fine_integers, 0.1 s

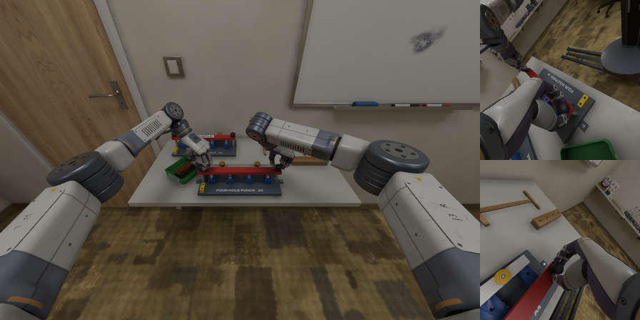R 648 -155 94, 0 1 -100, 28 -96 -1, 21, tips 14 28 124, 24 64 125, 6 64 126, -10 43 56, -22 41 51. L 648 160 92, 0 -1 -100, 40 91 -1, 20, tips 14 -28 124, 24 -63 125, 6 -63 125, -10 -43 56, -22 -42 51. Base. Head 0 38. Camera 138 0 527, 78 0 -62, 0 -100 0
64843,-15462,9362,-31003,-4508,-93,2121,1357,2817,12436,2369,6434,12540,635,6441,12572,-971,4317,5591,-2168,4132,5127,64810,16039,9231,-6472,-30723,176,2023,1434,-2780,12408,2358,-6348,12520,550,-6259,12477,-973,-4262,5600,-2190,-4166,5056,0,0,0,28,6666

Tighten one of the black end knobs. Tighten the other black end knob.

64728,-15477,9662,-31152,-3976,59,2646,1357,2417,12436,2369,6734,12540,635,6741,12572,-1013,4285,5603,-2089,4046,5205,64609,16153,9431,-6869,-30617,41,2469,1534,-2580,12408,2358,-6748,12520,550,-6659,12477,-989,-4203,5642,-2123,-4086,5101,21,5,2,24,6664
